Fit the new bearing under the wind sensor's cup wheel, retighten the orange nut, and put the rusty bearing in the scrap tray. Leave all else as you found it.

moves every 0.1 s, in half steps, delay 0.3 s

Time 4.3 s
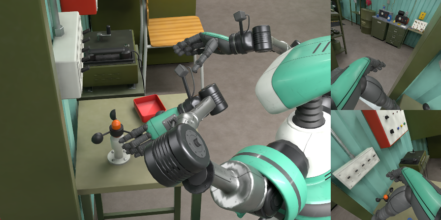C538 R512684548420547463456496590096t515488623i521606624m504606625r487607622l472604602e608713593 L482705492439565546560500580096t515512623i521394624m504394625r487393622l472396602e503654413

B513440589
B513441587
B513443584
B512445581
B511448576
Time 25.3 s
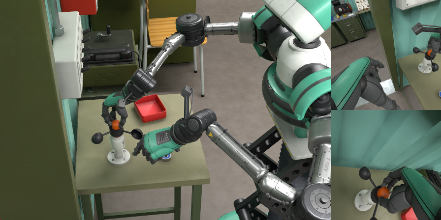C538 R457753558500600500408500538021t515529624i523565625m505565624r490540562l479539555e520702624 L491728497494591542599500513072t515512623i515394624m506456574r490460567l479461560e581710428

R502502501498394499500t500515495i499494498m501494498r500501497l500501498
R500502500497402500500t500512497i499495499m500495499
R500502500497406500500m500494498r500501498l500501499
R500502500497406500500t500515496i499493499m500493498l500501499
R500502500498406499500t501519494i499492498m500492497r500502499
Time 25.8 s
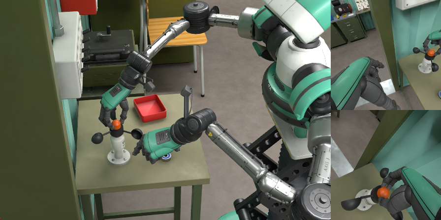C538 R457753558501600501422501437022t515529624i524565625m506566625r490541557l479540552e527700640 L490728497494591542599500513072t515512623i515394624m506456574r490460567l479461560e581710428

R500500500498410499500
R501500498498420499500t500517494
R501500498498450499500t500517495
R501500498500480500500
R501500498500496500500t501520494i498492497
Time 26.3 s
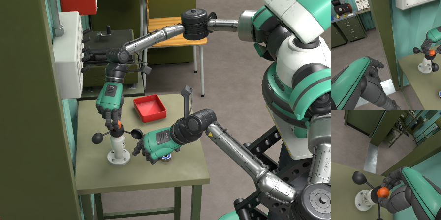C538 R456753558500600500489500401022t515528624i524565625m506566625r490543556l478542551e523705630 L490728497494591542599500513072t515512623i515394624m506456574r490460567l479461560e581710428

Rm499491497
Rt502521494
Ri499491498m500491497
R500500500t501510497i500496499m500496498
R497502500500502500500t500500499i500501500m501500500e499492502
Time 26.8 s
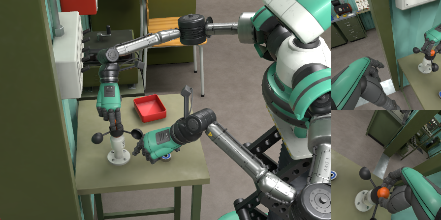C538 R457753558500600500504500400022t514528624i523564625m506565625r490543556l478542551e522705627 L490728497494591542599500513072t515512623i515394624m506456574r490460567l479461560e581710428

R497502500500508500500t500499500m500501500
R499500502500514500500t500499500i500502500m500502500
R499500502502540501500t500499500i500502500m500503500
R500502500502572501500t500497500i500503500m500504500
R502500501500594500500t500495500i500506500m500504500r500499502l500499501
R503498500500598500500m500503500r500498506l501498505
